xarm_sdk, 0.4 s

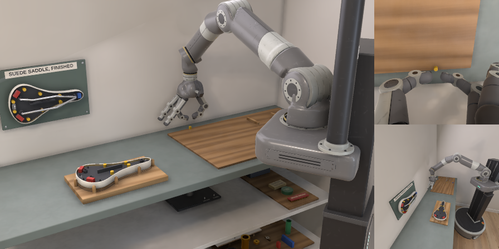R 635 -386 60, 0 0 -100, 62 78 0, 16, tips 0 -21 158, 30 123 159, 0 18 160, -30 125 157. Base. Camera -241 1350 803, 42 -83 -37, -89 -46 -1
arm.set_servo_cartesian([634.9, -385.7, 59.9, 179.9, -0.1, 141.6])
arm.set_gripper_position(87)
arm.move_thumb(0.0, -20.7, 157.7)
arm.move_index(30.3, 122.7, 158.9)
arm.move_middle(0.0, 18.2, 160.2)
arm.move_ring(-30.3, 124.7, 156.8)
base.move(0.0, 0.0, 0.0)

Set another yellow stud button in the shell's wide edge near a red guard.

arm.set_servo_cartesian([637.5, -388.5, 51.5, 179.9, -0.1, 141.5])
arm.set_gripper_position(88)
arm.move_thumb(0.0, -20.6, 158.2)
arm.move_index(30.3, 125.2, 156.4)
arm.move_middle(0.0, 18.5, 160.3)
arm.move_ring(-30.3, 124.9, 156.6)
